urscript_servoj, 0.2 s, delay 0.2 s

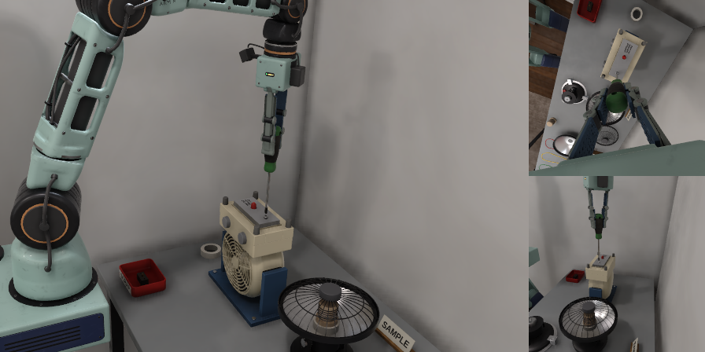R joints 15 14 27 85 -6 82 -117, 491 55 410, -1 1 -100, 77 63 0, 31. Torso joints 350. Base. Camera -111 -945 841, 47 79 -40, 87 -48 7
servoj([0.2659, 0.2510, 0.4707, 1.4895, -0.1036, 1.4334, -2.0503])
rq_move(198)
set_torso([0.350])
set_base([0.000, 0.000, 0.0000])

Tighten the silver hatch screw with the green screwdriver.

servoj([0.2662, 0.2530, 0.4686, 1.4982, -0.1044, 1.4235, -2.0487])
rq_move(215)
